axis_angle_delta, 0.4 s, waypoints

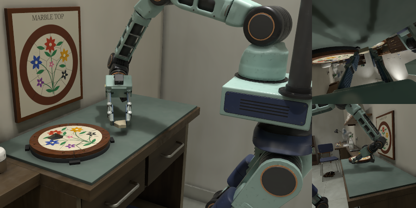R 458 81 62, -48 72 -50, -83 -55 0, 39. Base. Camera -116 1009 468, 41 -86 -31, -90 -44 4

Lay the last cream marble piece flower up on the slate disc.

position: -0.5 -0.1 2.0; rotation: -0.83 -0.56 0.01 17.8; gripper: 3.1
